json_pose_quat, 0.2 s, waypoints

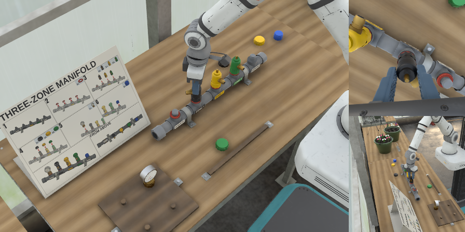R 549 174 134, -1 0 -100, -49 87 0, 30. Base. Camera -48 947 1228, 41 -46 -79, -75 -67 0
{"arm": {"position": [0.549, 0.174, 0.134], "rotation": [0.007, 0.255, -0.967, 0.000], "gripper": 0.030}, "base": [0.000, 0.000, 0.000]}

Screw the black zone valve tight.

{"arm": {"rotation": [0.006, 0.257, -0.966, 0.000], "gripper": 0.052}}
